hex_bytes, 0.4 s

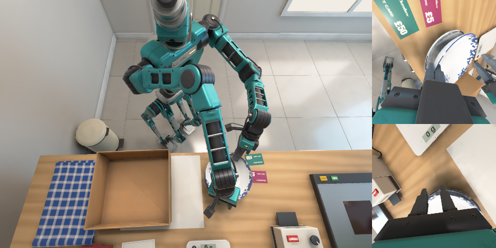R 162 701 -7, 20 92 -33, -86 33 38, 32. L 232 722 171, -23 85 -48, -37 -53 -76, 6. Camera 805, 2 91 41, 100 -2 0

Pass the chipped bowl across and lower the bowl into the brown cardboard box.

8D48B15D09A76725B9A977E88926CD7A9856790FFF
